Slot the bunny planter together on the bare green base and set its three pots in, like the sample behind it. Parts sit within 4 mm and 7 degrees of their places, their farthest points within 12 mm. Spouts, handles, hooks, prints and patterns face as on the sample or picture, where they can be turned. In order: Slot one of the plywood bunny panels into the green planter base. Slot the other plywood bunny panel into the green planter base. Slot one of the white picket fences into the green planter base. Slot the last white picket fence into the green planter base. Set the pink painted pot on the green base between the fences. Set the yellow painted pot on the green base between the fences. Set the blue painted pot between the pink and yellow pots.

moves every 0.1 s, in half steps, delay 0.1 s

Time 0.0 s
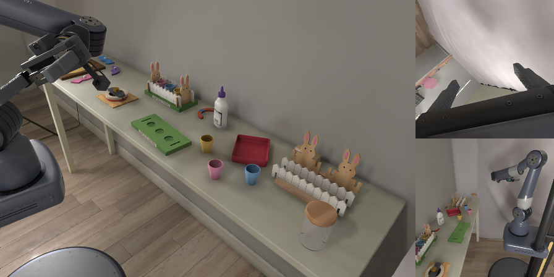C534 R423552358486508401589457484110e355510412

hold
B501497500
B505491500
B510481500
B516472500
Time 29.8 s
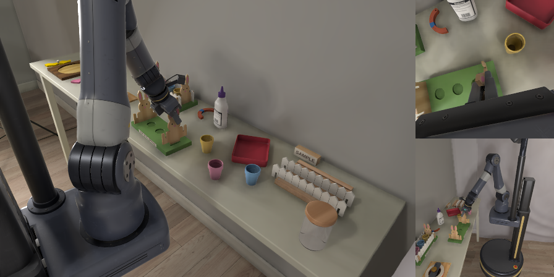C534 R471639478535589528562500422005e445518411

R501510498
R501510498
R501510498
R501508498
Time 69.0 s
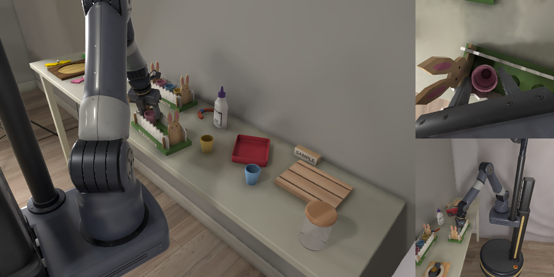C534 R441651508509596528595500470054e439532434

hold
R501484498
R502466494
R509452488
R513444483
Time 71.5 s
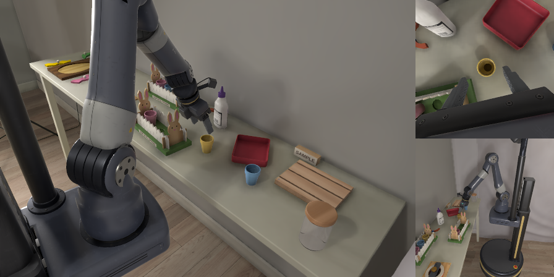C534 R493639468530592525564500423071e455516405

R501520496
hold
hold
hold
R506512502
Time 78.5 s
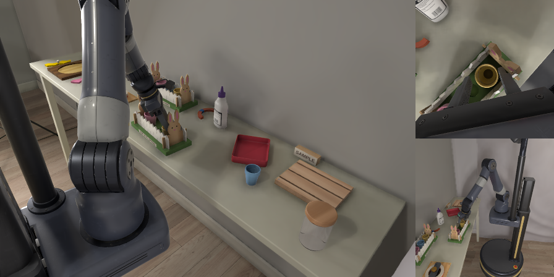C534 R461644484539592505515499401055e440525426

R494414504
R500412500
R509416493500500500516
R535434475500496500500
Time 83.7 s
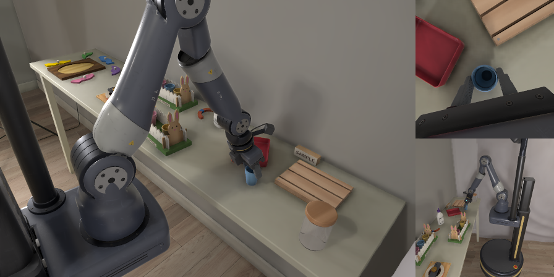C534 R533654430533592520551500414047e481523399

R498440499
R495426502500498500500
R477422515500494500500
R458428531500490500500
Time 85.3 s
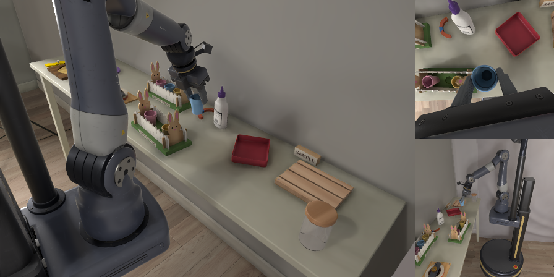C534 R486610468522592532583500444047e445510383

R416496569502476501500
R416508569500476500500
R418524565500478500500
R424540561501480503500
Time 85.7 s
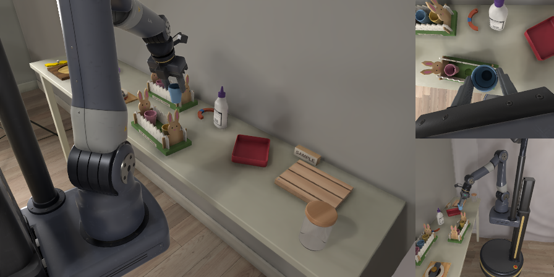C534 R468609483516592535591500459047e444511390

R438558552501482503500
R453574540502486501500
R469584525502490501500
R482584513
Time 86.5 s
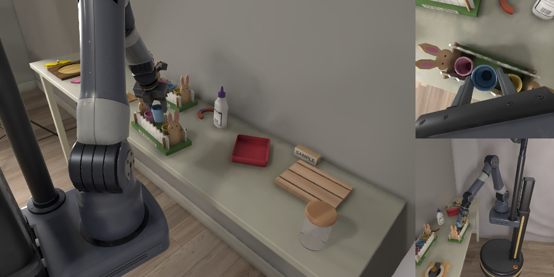C534 R451639496510592537596500474047e443521418

R501518498
hold
hold
hold
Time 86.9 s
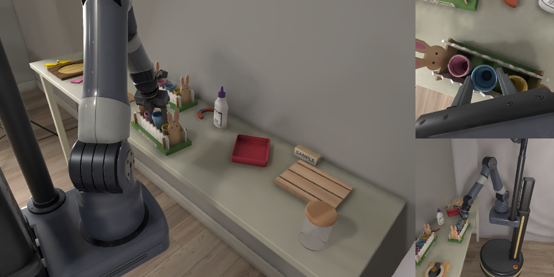C534 R451644496510592537597500474047e443523422

hold
hold
R503498497
hold
R501498496
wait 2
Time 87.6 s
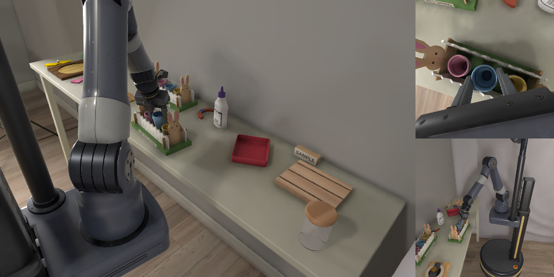C534 R451644496510592537596500474047e443523421

R500510500
R500522500
R500524500
R501520498
R501514498
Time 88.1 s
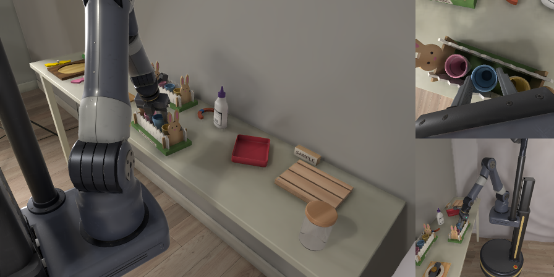C534 R451648496510592537596500474047e443525424

R501512498
hold
hold
R501500498
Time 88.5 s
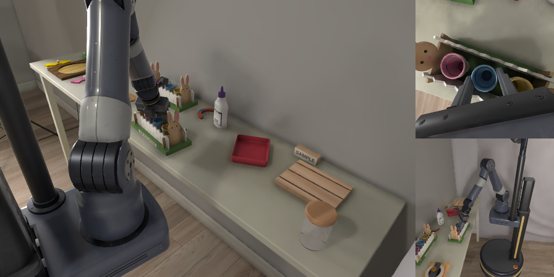C534 R451651496510592537596500474047e443526426

hold
R501500498499500502507
hold
R501498498
hold
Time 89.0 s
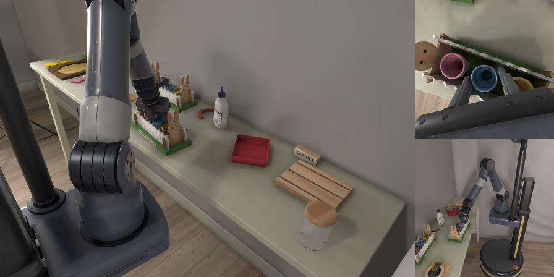C534 R451651496510592537596501474054e444526426

hold
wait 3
R501486498
R501470498
R501456496
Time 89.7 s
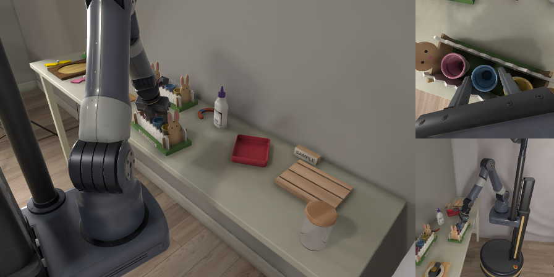C534 R451650496510592537596501474054e444525425

R500448496
R499432491
R497420486
R495410479
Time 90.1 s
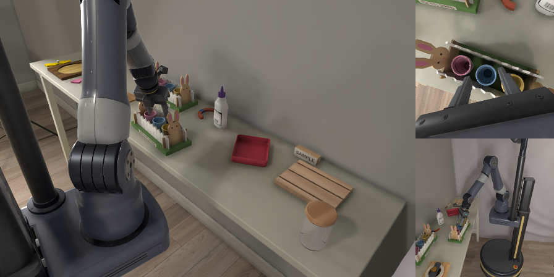C534 R451638496509592537597501474054e443520417

R495406474501500498526
R496412475
R496424477
R496442483
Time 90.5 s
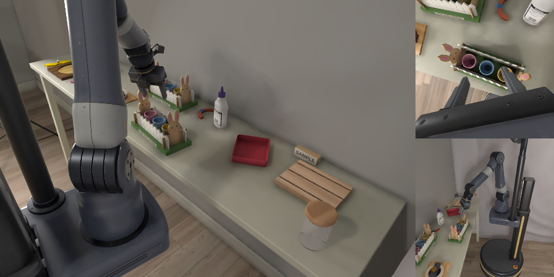C534 R450621492510592538597500474065e442514400

R498462489
R500482494
hold
hold
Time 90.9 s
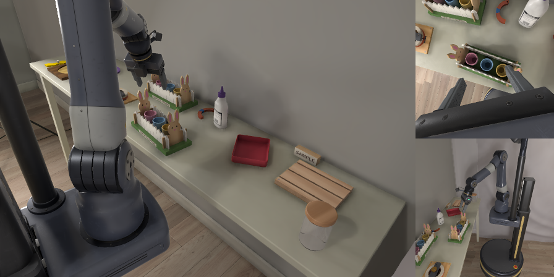C534 R449610488510592537597500474080e442512393

hold
hold
hold
hold
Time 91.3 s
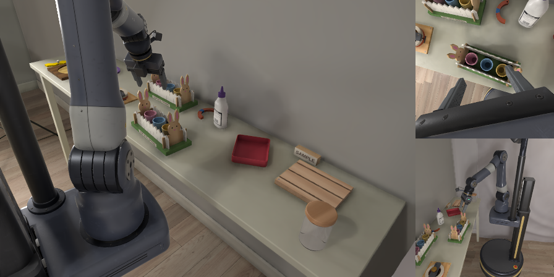C534 R449610489510592537597500474080e442512393

hold
hold
hold
hold
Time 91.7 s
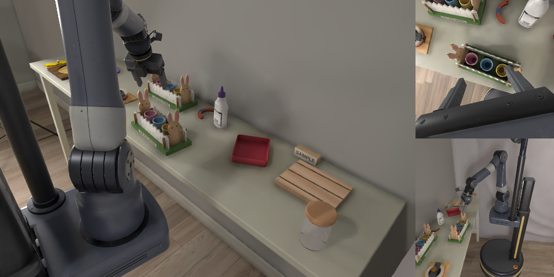C534 R449610489510592537597500474080e442512393

done
